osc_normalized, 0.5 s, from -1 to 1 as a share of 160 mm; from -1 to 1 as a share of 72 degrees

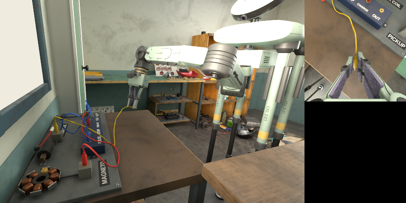R 702 -196 86, 32 16 -94, 44 -90 0, 10. Base. Camera 1020 451 310, -53 -80 -27, -84 54 5

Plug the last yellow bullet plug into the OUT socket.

[0.441, -0.107, 0.128, 0.187, -0.435, -0.048, 1.00, 0.000, 0.000, 0.000]
